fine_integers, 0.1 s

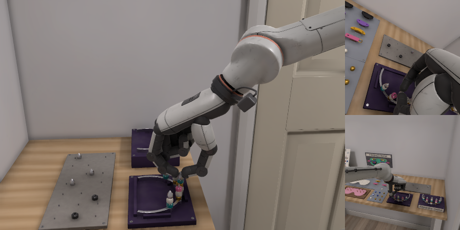R 490 -214 67, 1 0 -100, 83 -56 1, 0, tips 24 53 155, 26 79 157, 9 64 89, -14 60 80, -31 59 73. Base. Camera 737 351 440, -35 -87 -36, -93 37 1
48988,-21439,6745,27690,14715,96,0,2415,5307,15463,2605,7908,15728,938,6424,8858,-1412,6034,7988,-3087,5898,7263,0,0,0

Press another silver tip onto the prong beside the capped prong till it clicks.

49098,-21417,6728,27720,14724,84,0,2537,6064,15135,2731,7192,15369,941,6428,8850,-1433,6077,7961,-3026,5893,7261,15,-1,0
